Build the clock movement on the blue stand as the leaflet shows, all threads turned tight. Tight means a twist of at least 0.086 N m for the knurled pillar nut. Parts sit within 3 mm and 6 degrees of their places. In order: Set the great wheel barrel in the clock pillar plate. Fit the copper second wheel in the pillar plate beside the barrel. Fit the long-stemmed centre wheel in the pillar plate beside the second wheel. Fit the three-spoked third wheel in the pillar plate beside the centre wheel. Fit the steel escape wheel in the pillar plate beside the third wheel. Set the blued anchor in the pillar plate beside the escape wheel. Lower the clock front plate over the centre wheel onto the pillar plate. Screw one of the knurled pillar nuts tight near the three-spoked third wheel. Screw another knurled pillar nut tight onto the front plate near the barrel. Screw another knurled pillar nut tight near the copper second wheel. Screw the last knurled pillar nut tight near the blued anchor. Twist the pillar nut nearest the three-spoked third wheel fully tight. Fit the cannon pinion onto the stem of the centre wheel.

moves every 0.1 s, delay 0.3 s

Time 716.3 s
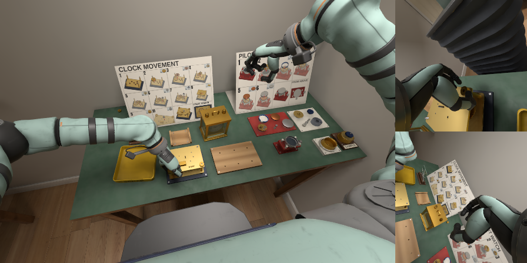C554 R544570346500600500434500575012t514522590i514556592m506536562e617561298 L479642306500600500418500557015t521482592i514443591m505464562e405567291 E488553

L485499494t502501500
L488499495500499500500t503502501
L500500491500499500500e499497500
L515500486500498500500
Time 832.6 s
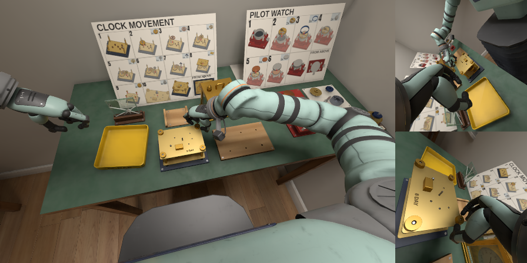C559 R503613322500600500413500550015t514520591i515558592m505536562e596581303 L431581300500600500402500480013t514478591i514443592m506464562e368537237 E488553

hold
Rt501504500i500495500
Rt501505500
Ri500495500
Rt500503500i500495500
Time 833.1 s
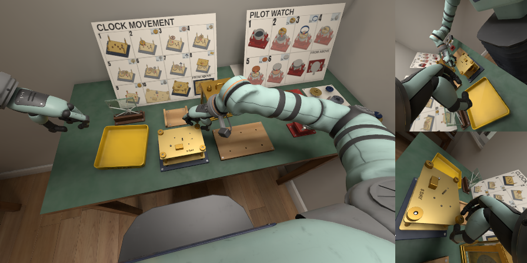C559 R503613322500600500408500540015t514520591i515558592m505536562e596580303 L431581300500600500402500480013t514478591i514443592m506464562e368537237 E488553

Rt500497500i501495500
Ri501494500
Rt500504498i501495497
Rt501512495i502489493m500500498
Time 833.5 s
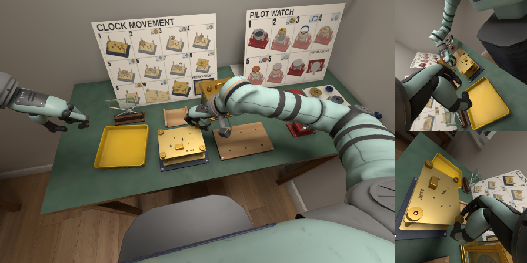C559 R503613322500600500409500540008t515524591i515553592m505536562e596580303 L431581300500600500402500480013t514478591i514443592m506464562e368537237 E488553

Rt501518492i503485489m500500497
R501498499t502517492
Rt503518492i504483490m500500497
Rm500500497
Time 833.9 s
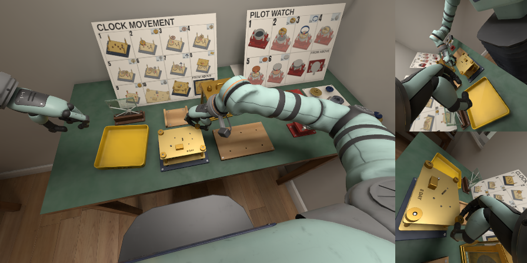C559 R503613322500600500409500540006t514524590i515549591m505536562e597580303 L431581300500600500402500480013t514478591i514443592m506464562e368537237 E488553

hold
Rm500500497
hold
R500498498500502500500
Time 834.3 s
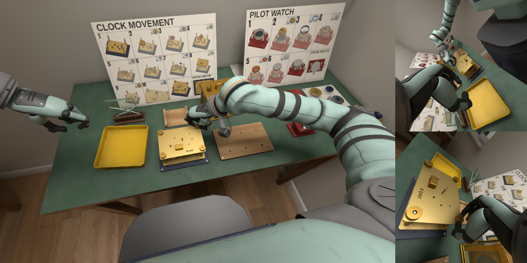C559 R503613322500600500409500540004t514526590i515549591m505536558e596580303 L431581299500600500402500480013t514478591i514443592m506464562e368537237 E488553

R500498498500506500500t503517491i504484489m500500498
R500498498500511500500
R501498498500513500500
R501498498500514500500
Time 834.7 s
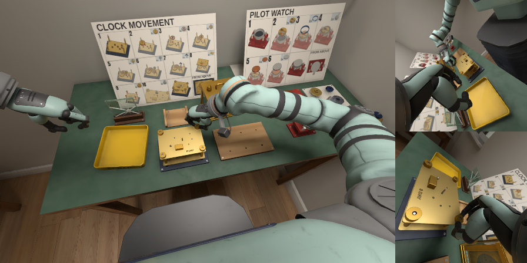C559 R503613322500600500410500543004t514526591i515549592m505536555e596580303 L431581299500600500402500480013t514478591i514443592m506464562e368537237 E488553

R501498498501514500500m500501499
R501498499501514500500
R501498499500515500500
R502498499500515500500
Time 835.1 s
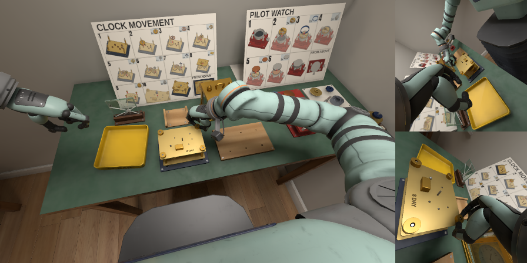C559 R503613322500600499418500557004t513526590i515549592m505536554e595581303 L431581299500600500402500480013t514478591i514443592m506464562e368537237 E488553

R502498500500514500500
R502498498500513500500
R501497497500511500500t506517491i504484490
R500497497500509500500
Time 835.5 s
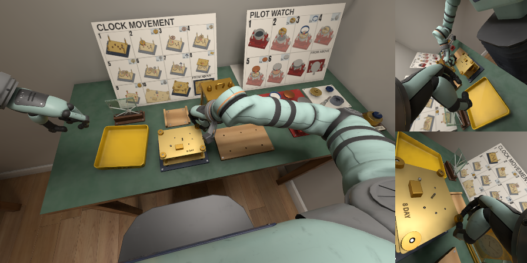C559 R504613323500600500434500575003t512527590i515548591m505537553e593583304 L431581299500600500402500480013t514478591i514443592m506464562e368537237 E488553

hold
Rt503514492i503486491
hold
Rt504513492i503485491
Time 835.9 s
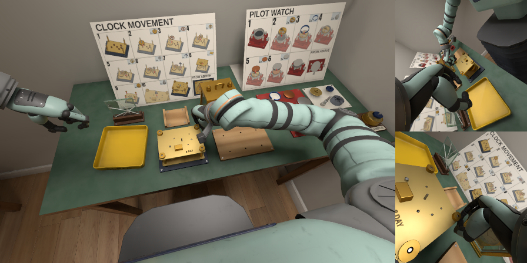C559 R505614323500600499446500584000t514534588i516543589m505537553e590584303 L431581299500600500402500480013t514478591i514443592m506464562e367537236 E488553

Rt504514491
Ri504484490
R498497495
R499496497t505515490i504483488
R500495498500500500500
R500492498t505516489
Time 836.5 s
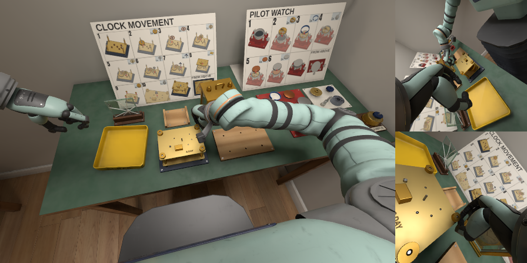C559 R505613323500600500447500585000t512535589i516543591m505537553e590584304 L431581299500600500402500480013t514478591i514443592m506464562e367537236 E488553

R500489498t505515490i504485488
R500486498t504506495i502495494m500500503
R500483496501498501500t502493499i499510499m500499508
R500479492501493501500t502485500i498516500m500499506
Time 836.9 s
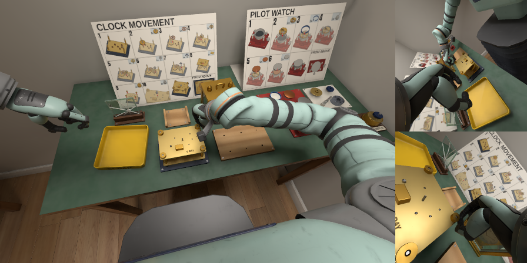C559 R505613324500600499447501585000t512535591i516542592m505537553e591583304 L431581299500600500402500480013t514478591i514443592m506464562e368537236 E488553

R501482488500488500500i498516499
R501494488500485500500i499510500m500500502
R501499490500483500500t500496500m500500504
R502500490500482500500m500500503
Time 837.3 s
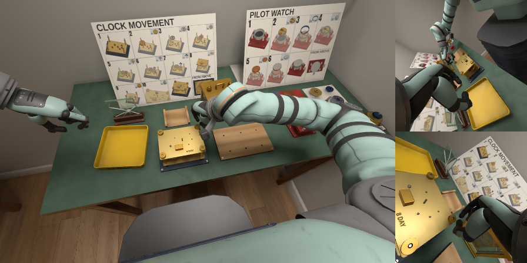C559 R505607322500600500441500581005t514527591i515552592m505536559e592581306 L431581299500600500402500480013t514478591i514443592m506464562e368537237 E488553

R502499488500482500500
R502498487500482500500i500499500e507501494
R501498487500482500500
R501499487500482500500
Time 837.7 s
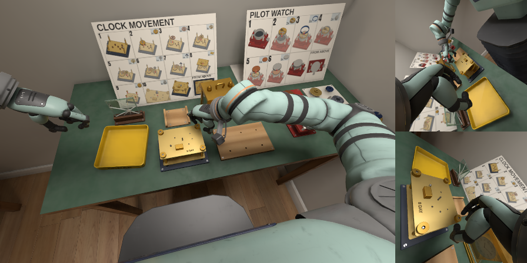C559 R505607318500600500422500563014t514520591i514559591m505536562e596579304 L431581300500600500402500480013t514478591i514443592m506464562e368537237 E488553

R501499488500482500500
R501499488499482500500
R502499488499482500500
R502498488500482500500
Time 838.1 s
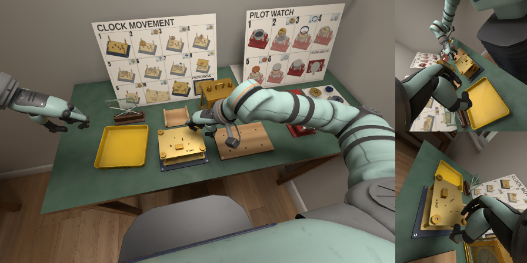C559 R506607313500600500409500542014t514520591i514558591m505536562e599579302 L431581300500600500402500480013t514478591i514443592m506464562e368537237 E488553

R502499487500481500500
R501501487500481500500
R501503489500484500500
R501505491500488500500
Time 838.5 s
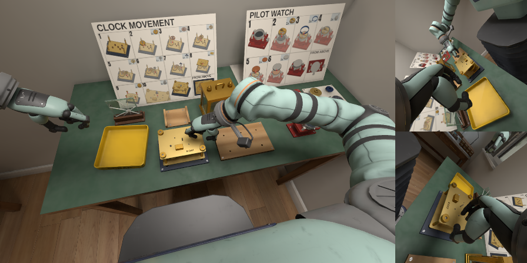C559 R506607307500600500401500512014t514520591i514558591m505536562e601578302 L431581300500600500402500480013t514478591i514443592m506464562e368537237 E488553

R501506493500493500500
R501503496500497500500
hold
hold
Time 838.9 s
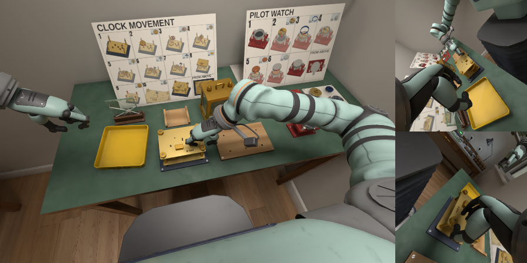C559 R506609303500600500400500490014t514520591i514558591m505536562e601578302 L431581300500600500402500480013t514478591i514443592m506464562e368537237 E488553

R500502499e499507497
R500506499e499509496
R501506500
R501504500
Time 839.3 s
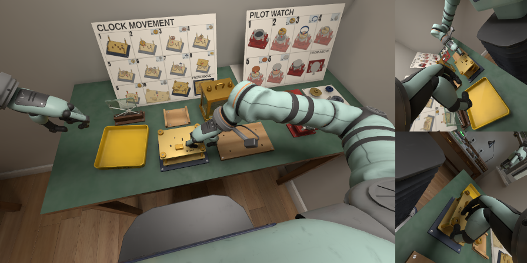C559 R506610303500600500401500489014t514520591i514558591m505536562e600579301 L431581300500600500402500480013t514478591i514443592m506464562e368537237 E488553

R501502499
R501501499
hold
R500499499
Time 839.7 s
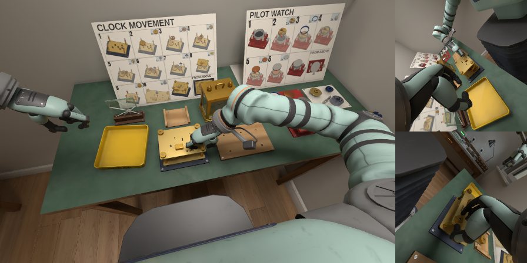C559 R506613303500600500401500489014t514520591i514558591m505536562e600581300 L431581300500600500402500480013t514478591i514443592m506464562e368537237 E488553

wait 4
Rt500503499i500497500
R500499498t501505499i501495500
Rt501505500
Ri500495500
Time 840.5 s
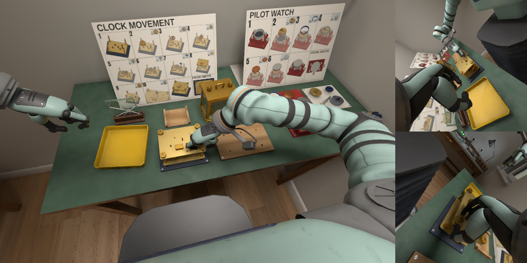C559 R506613303500600500401500489014t514520591i514558591m505536562e600582300 L431581300500600500402500480013t514478591i514443592m506464562e368537237 E488553

Rt500498500i500495500
Ri501495500
hold
Rt500507498i501495497m500500499
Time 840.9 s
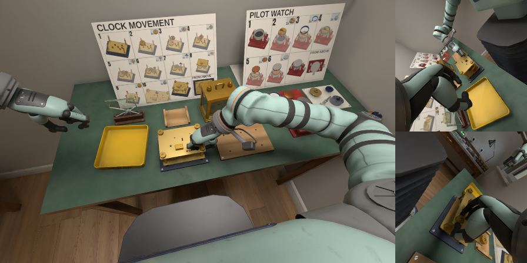C559 R506613303500600500401500489008t514524591i515552592m505536562e600582300 L431581300500600500402500480013t514478591i514443592m506464562e368537237 E488553

Rt501514495i502490493m500500497
Ri502490493
Rt502513494i502488493m500500497
R500498499500504500500t502510496i501490495m500500497
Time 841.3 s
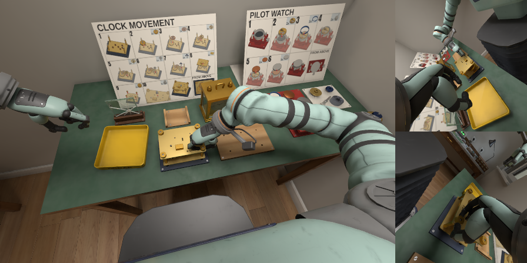C559 R506613303500600500401500489007t514523590i516549591m505536562e600582300 L431581300500600500402500480013t514478591i514443592m506464562e368537237 E488553

R500498499500509500500
R500498499500511500500t502511495i501489494m500500497
R500498499500512500500t502513494i500487493
R501498499500513500500t503515492i500486491m500500497
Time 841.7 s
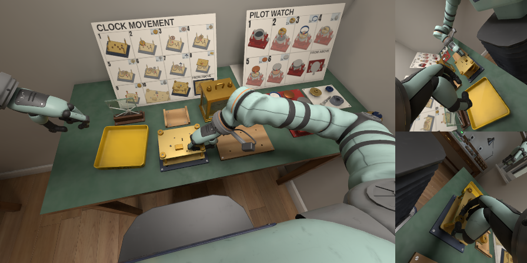C559 R506613303500600500400500493005t514525590i517549591m505536558e600582299 L431581300500600500402500480013t514478591i514443592m506464562e368537237 E488553

R501498499500514500500t504517491i500485490
R501498500500515500500i502484489m500501498
R501498500501514501500
R501498500501514500500m500501499
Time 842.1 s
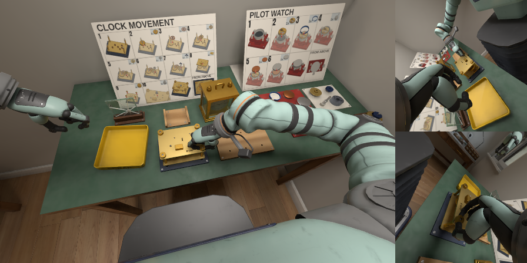C559 R506613303500600500400500509005t513525590i517549592m505536555e601583298 L431581300500600500402500480013t514478591i514443592m506464562e368537237 E488553

R501498500500513500500
hold
R501498499500502500500
hold
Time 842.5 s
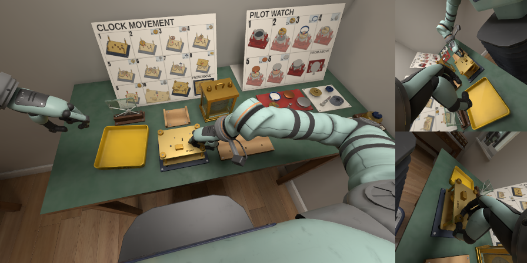C559 R507613303500600500406500533004t512526590i516549591m505537553e601584297 L431581300500600500402500480013t514478591i514443592m506464562e368537237 E488553

Rt505517491i503484490
hold
hold
R500498498
hold
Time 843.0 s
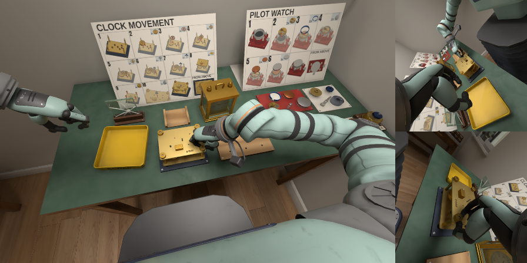C559 R507613304500600500407500537002t513527590i516547591m505538553e601585296 L431581299500600500402500480013t514478591i514443592m506464562e368537237 E488553

hold
hold
Rt504514492i503487492 L495499507t500499500i500502500
R500497497t502506497i501494497 L490499518500498500500t500498499i501503499m500500499
R500489496t500499500i501500500 L486500529500493500500t500499500i500501500m499500500
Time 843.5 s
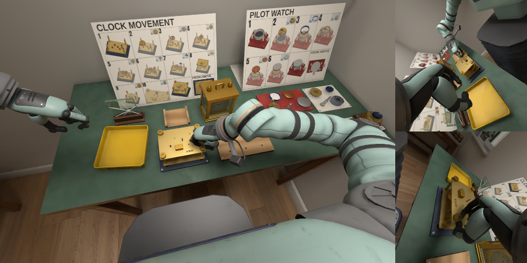C559 R507613304500600500407500537001t513528590i516546591m505538553e601585297 L431581299500600500402500480013t514478591i514443592m506464562e368537237 E488553

R500479495t500499500i500501500 L483500536500489500500
R501471496t500498499i500501499e495491510 L483500533500488500500
R501471497i500502499e479532493 L486499528500488500500
R502474499t501494501i499508500m500499504e453571473 L487500527500489500500
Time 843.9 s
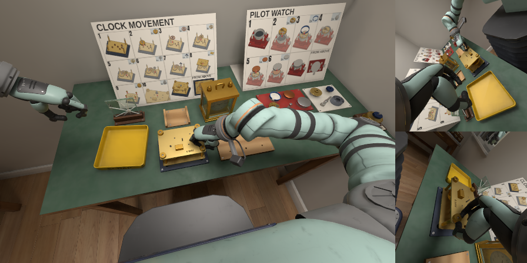C559 R507612304500600500407500537004t513526592i516548592m505538553e601584297 L426581309501600499404500474010t515477590i515445592m505464562e368539241 E488553

R512475505t501497500i499508500m500500505e435576463 L486500531500488500500
R522476511t501498500m500500506e429557466 L484500534500486501500
R528477514m500500505e469517492 L482500537500485500500
R534478517m500500504e523484512 L481501541500483500500
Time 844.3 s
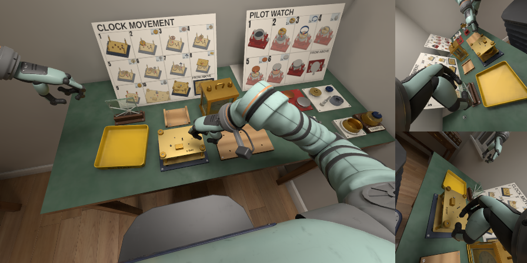C559 R508600304499600499407500537009t513523591i515552591m505537555e591597295 L419582324501600498409500458011t515477591i514444592m505464562e370542249 E488553

R542480519m500500503e549472512 L481502544500482500500
R545483520m500500502e551471503 L481505545501481500500
R543485519e542477496 L481510543501481501500
R538486516e528485495 L482518539500482501500
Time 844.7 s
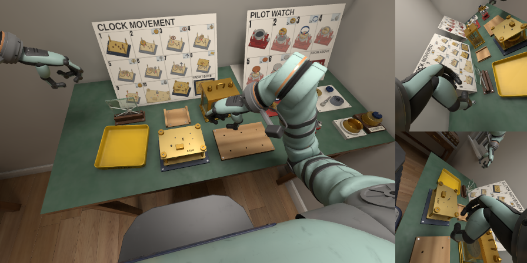C559 R521590310500600500407500537012t514522590i515556591m505537561e581607289 L412583341503600497422500438011t515477591i514444592m505464562e375544258 E488553

R533488514e519489495 L484526532500482500500
R526490512e514492496 L490535520501483500500
R521492510 L496542509501485500500
R516494506 L501547501501490500500
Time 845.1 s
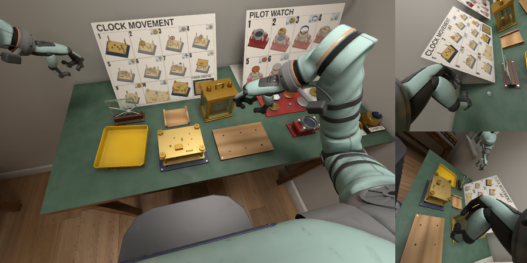C559 R537584318499600500407500536012t514522590i515556591m505537562e598597288 L404588357504600496439499421011t515477591i514444592m505464562e381548269 E488553

R511495503 L505545498501495500500
R506497501 L509537497
L510529496
L510521496
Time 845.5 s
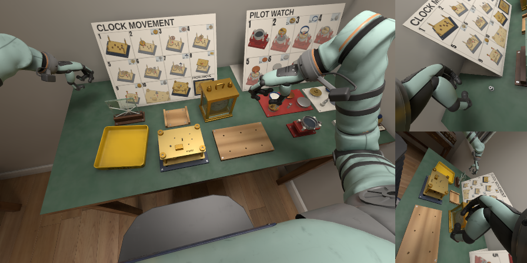C559 R547581323500600500407500536012t514522590i515556591m505537562e603594286 L402609363505600497457499410011t515477591i514444592m505464562e384556272 E488553

L508515496
L506509497
L503504498
hold
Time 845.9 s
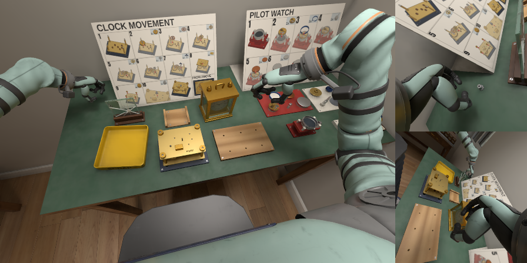C559 R548581323500600500407500537012t514522590i515556591m505537562e604593286 L406621362505600498458500409011t515477591i514444592m505464562e385563271 E488553

hold
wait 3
L502501499e502498503
L505504498
L507508497
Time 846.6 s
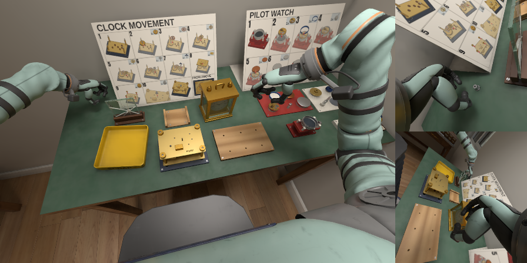C559 R548581323500600500407500537012t514522590i515556591m505537562e604593286 L407624362505600498458500409011t515477591i514444592m505464562e385565271 E488553

L508511497
L508512498
L506511498
L504509498
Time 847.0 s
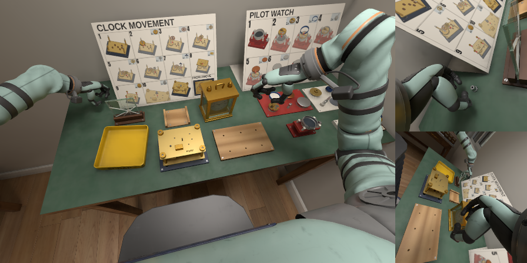C559 R548581323500600500407500537012t514522590i515556591m505537562e604593286 L409626361505600498458500409011t515477591i514444592m505464562e386565272 E488553

L501507498
L500505498
L500503499
hold
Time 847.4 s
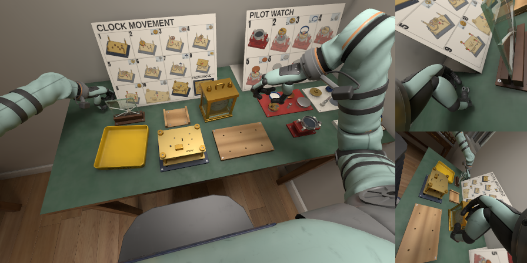C559 R548581323500600500407500537012t514522590i515556591m505537562e604593286 L411631361505600498458500409011t515477591i514444592m505464562e387568272 E488553

hold
Lt500498500i500503500m501500500
Lt500496500i501506500
hold
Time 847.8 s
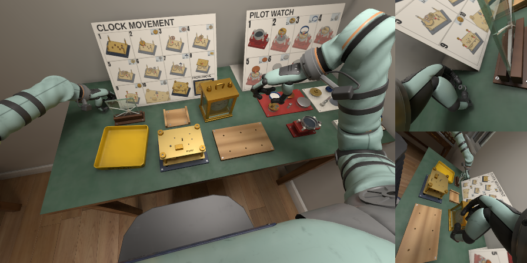C559 R548581323500600500407500537012t514522590i515556591m505537562e604593286 L411634361505600498458500409011t515477591i514444592m505464562e388569272 E488553

Lt500497500i501506500
Lt500498500i501506500
Lt500498500i500506500
Lt500502499i500501499
Lt500499498i500503497
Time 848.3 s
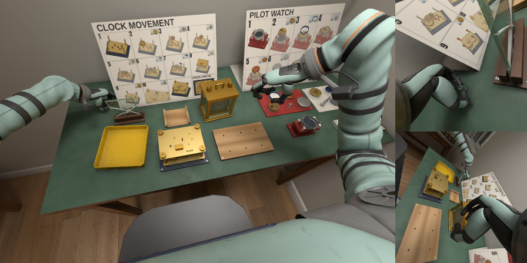C559 R548581323500600500407500537012t514522590i515556591m505537562e604593286 L411634361505600498458500409005t515474591i515449592m506464562e388569272 E488553

Lt501496497i501504496m500500498
Lt501494497i501505497m500500497
hold
Lt500493497i501507497m500500497
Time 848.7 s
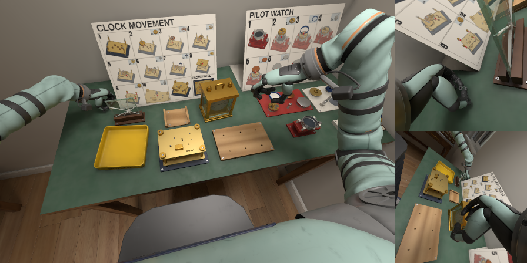C559 R548581323500600500407500537012t514522590i515556591m505537562e604593286 L411634361505600498458500409004t514475590i515453592m506464562e388569272 E488553

Lt500494498m500500497
hold
Lm500500497
L500497499
